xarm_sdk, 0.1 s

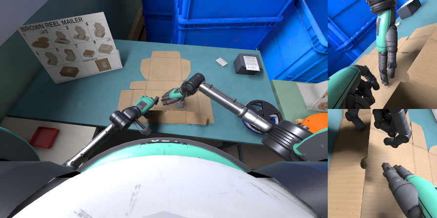R 384 -81 22, -12 -27 -95, 48 83 -30, 30, tips 55 104 74, 27 143 97, 3 153 102, -18 145 97, -40 123 86. L 352 56 44, 26 -19 -95, -79 53 -32, 30, tips 16 -16 107, 16 -78 108, 6 -43 74, -10 -40 66, -22 -39 60. Base. Head 0 63. Camera 64 0 627, 44 0 -90, 0 -100 0
right.set_servo_cartesian([383.9, -80.8, 21.9, -162.6, 1.5, 150.4])
right.set_gripper_position(263)
right.move_thumb(55.4, 103.7, 74.3)
right.move_index(26.8, 143.3, 96.6)
right.move_middle(3.4, 153.4, 101.9)
right.move_ring(-17.7, 145.0, 97.4)
right.move_little(-40.0, 122.7, 85.6)
left.set_servo_cartesian([352.1, 55.8, 43.9, -161.5, -0.7, -124.0])
left.set_gripper_position(264)
left.move_thumb(16.1, -15.9, 106.8)
left.move_index(15.9, -78.1, 107.6)
left.move_middle(6.1, -43.3, 74.2)
left.move_ring(-9.7, -39.9, 66.1)
left.move_little(-21.5, -39.0, 59.7)
base.move(0.0, 0.0, 0.0)
head.move(0.1, 63.1)

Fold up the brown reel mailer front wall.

right.set_servo_cartesian([376.4, -86.7, 6.2, -156.3, 0.0, 151.7])
right.set_gripper_position(133)
right.move_thumb(55.3, 103.7, 74.4)
right.move_index(26.9, 143.2, 96.8)
right.move_middle(13.3, 131.4, 120.8)
right.move_ring(-17.7, 144.4, 98.2)
right.move_little(-40.1, 122.4, 85.4)
left.set_servo_cartesian([351.1, 56.7, 60.7, -161.1, -0.4, -125.5])
left.set_gripper_position(242)
left.move_thumb(13.0, -17.7, 105.7)
left.move_index(15.7, -78.1, 107.3)
left.move_middle(6.9, -43.3, 74.3)
left.move_ring(-9.7, -40.0, 65.4)
left.move_little(-21.4, -39.1, 59.7)
base.move(0.1, 0.0, 0.0)
